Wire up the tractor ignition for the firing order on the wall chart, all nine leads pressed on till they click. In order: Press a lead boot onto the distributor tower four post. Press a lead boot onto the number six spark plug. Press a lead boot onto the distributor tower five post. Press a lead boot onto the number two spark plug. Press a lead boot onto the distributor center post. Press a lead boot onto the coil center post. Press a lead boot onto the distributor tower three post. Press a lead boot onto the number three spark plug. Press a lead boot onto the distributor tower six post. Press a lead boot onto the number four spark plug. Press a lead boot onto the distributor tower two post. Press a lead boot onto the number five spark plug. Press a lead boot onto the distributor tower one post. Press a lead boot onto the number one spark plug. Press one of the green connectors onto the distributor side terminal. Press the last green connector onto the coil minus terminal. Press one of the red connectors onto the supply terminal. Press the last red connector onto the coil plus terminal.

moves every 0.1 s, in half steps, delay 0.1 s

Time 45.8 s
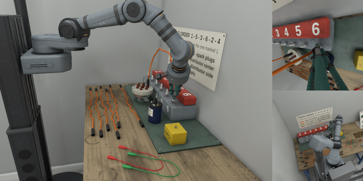C522 R552594472508585552579526445020e501497446

R502530504
R501526506
R501524506
R500520504
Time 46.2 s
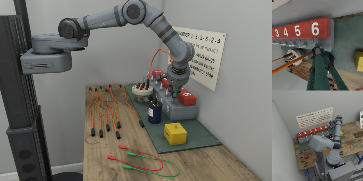C522 R552595472508585553579527445020e501498446

R500514502
R500508500
R500504498
hold
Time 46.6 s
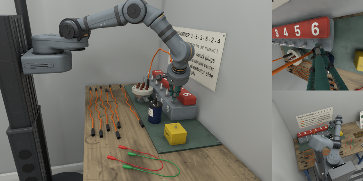C522 R552595472508585552579526445020e501497446

R498502500
hold
hold
R498502498500500500510
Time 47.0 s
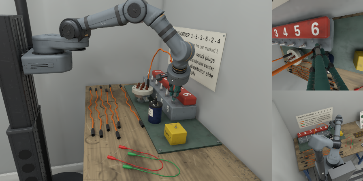C522 R552595472508586551579526444020e501497446

R500502498500500500509
R500502500
hold
R500496500
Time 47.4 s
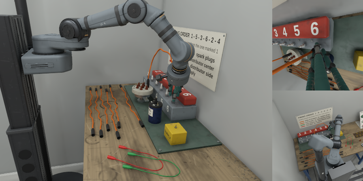C522 R552596472508585551579526444029e501497446

R499480490
R495464474496498500500
R483458448486498502500
R469460427474498505500
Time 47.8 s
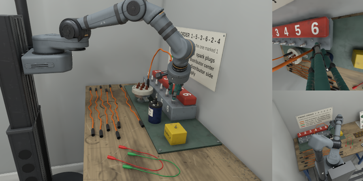C522 R552592470507586550579526445029e500494445

R451470425467496506500
R438480439463494507514
R427488467460494505500
R422492491460494505500
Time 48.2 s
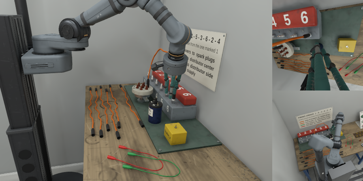C522 R542585455504595531580515442029e493481446

R421496510460494505500
R424498517460494505500
R428498523460492505500
R432498524460492505500
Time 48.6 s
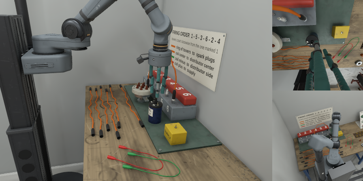C522 R528584455502600506582502442043e485467460

R435498528460492505500
R435498530460492503500
R437500530460492503500
R437502528462490501500
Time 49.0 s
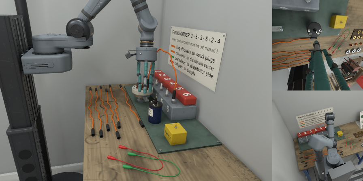C522 R512583461501597475585487449043e481462478

R437504526462490501500
R434508524462490501500
R432512522462490501500
R428516521462488501500
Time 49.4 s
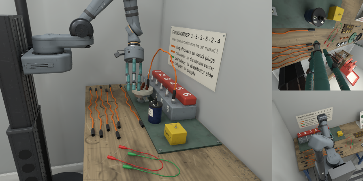C522 R499584466503587450588474461043e480464498

R422528518464488498500
R417540510466488498500
R419554498471488497500e473630642
R426566485477488497500e444638622
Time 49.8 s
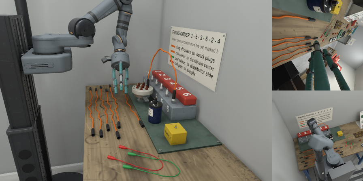C522 R484589470509572432591465476043e482480528

R434574472484490498500e430638589
R446576468490494499500e433630559
R464570470494498501500
R481562474498500500500
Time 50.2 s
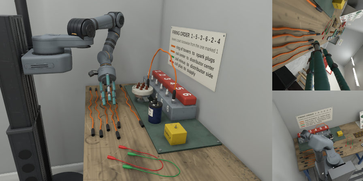C522 R468605465519558421591459492043e467511550

R494548481
R500532486
R501516494
R502506500502500502500
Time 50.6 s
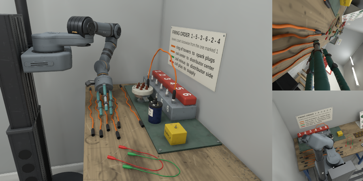C522 R466616461519557420591459493043e465525549

R500500502
hold
R501500496500500500490
R504506483
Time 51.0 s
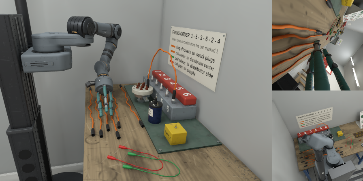C522 R466617461519558421591460492043e465524548

R508514471
R511518462502498500500
R511522458
R509524461
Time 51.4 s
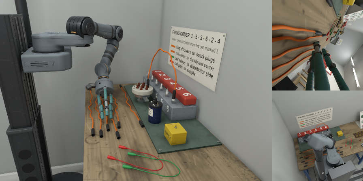C522 R468619455519558421591460492033e468527543

R508524467
R507522475
R504516483
R501508492
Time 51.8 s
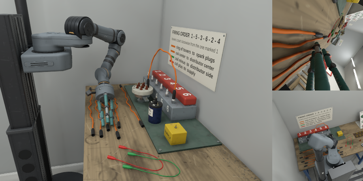C522 R469624448519558421591460493033e472533535

R500504498
hold
R500504498502500502490
R500504498502500502490
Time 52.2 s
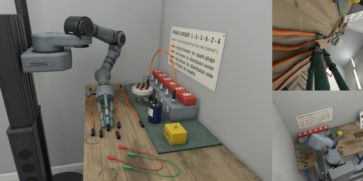C522 R470625447520558421591459493033e472533534

R500504498500500500490
R498502498500502500482
R500500500500500500500
hold
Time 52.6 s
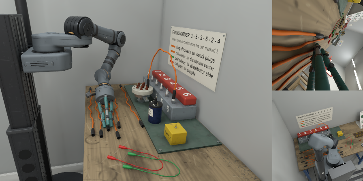C522 R470625447520559421591459492022e472533533

hold
hold
hold
hold
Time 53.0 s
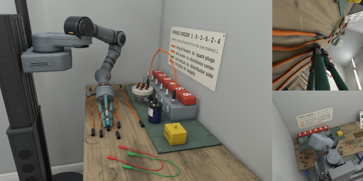C522 R470625447520559421591460493020e472533533

R500478500
R500452504502502502500
R509432521511508505500
R519420536517516510500
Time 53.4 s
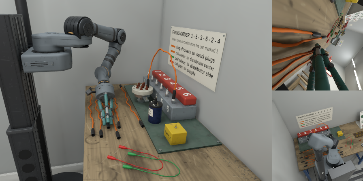C522 R470620447519560422591460492020e473528533

R526416547522520511500
R531416555526522513500
R531418559526522513500e527336412
R534422560526522513500e499354409
